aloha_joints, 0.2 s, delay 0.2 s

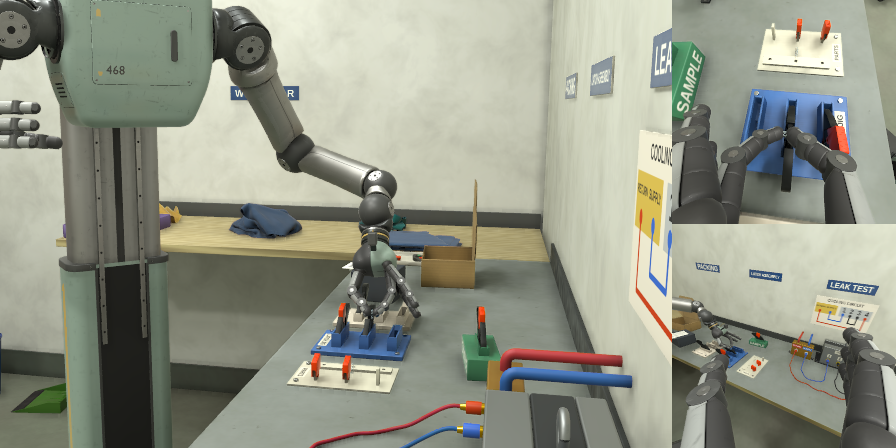R joints -14 45 30 116 -65 35 122, 455 -264 436, 42 91 -7, 89 -40 20, 126, tips 0 -75 145, 23 74 147, 0 74 147, -23 74 147. L joints -30 34 21 102 -56 -13 105, 387 369 74, 51 -40 -76, -67 -74 -7, 1, tips 0 11 144, 23 -86 141, 0 -8 146, -23 -87 141. Torso joints 906. Base. Camera 1595 -495 477, -83 53 -15, 54 84 0
[-0.527, 0.595, 0.359, 1.785, -0.977, -0.232, 1.835, 0.01, 0.000, 0.011, 0.144, 0.023, -0.086, 0.141, 0.000, -0.008, 0.146, -0.023, -0.087, 0.141, -0.240, 0.786, 0.525, 2.029, -1.140, 0.607, 2.124, 1.00, 0.000, -0.075, 0.145, 0.023, 0.074, 0.147, 0.000, 0.074, 0.147, -0.023, 0.074, 0.147, 0.906, 0.000, 0.000, 0.000]

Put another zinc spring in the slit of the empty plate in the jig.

[-0.532, 0.589, 0.356, 1.783, -0.969, -0.233, 1.824, 0.00, 0.000, 0.007, 0.142, 0.023, -0.086, 0.142, 0.000, -0.001, 0.143, -0.023, -0.086, 0.142, -0.240, 0.786, 0.525, 2.029, -1.140, 0.607, 2.124, 1.00, 0.000, -0.075, 0.145, 0.023, 0.074, 0.147, 0.000, 0.074, 0.147, -0.023, 0.074, 0.147, 0.906, 0.000, 0.000, 0.000]
